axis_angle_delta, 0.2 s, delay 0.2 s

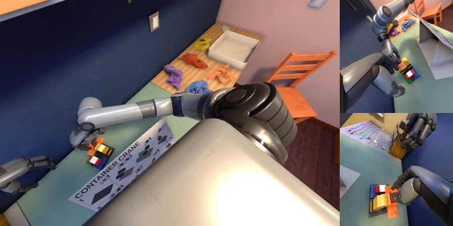R 473 132 158, -6 6 -100, 11 99 5, 6, tips 16 33 123, 24 55 125, 6 55 124, -14 43 56. L 424 276 250, -2 -2 -100, -38 92 -1, 50, tips 17 -13 124, 27 -80 124, 6 -80 125, -13 -40 67. Base. Camera 100 -45 737, 38 -34 -86, -66 -75 0

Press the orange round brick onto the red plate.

right position: 0.2 -0.2 -0.1; rotation: -0.15 0.95 0.26 0.1; gripper: 0.0; thumb: 0.2 1.7 -0.5; index: -0.1 -1.2 -0.5; middle: 0.0 -0.5 -0.2; ring: 0.0 0.0 0.0
left position: 0.0 0.0 0.0; gripper: 5.0; thumb: 0.0 0.0 -0.1; index: 0.0 0.0 0.0; middle: 0.0 0.0 0.0; ring: 0.0 0.0 0.0
base: 0.0 0.0 0.0
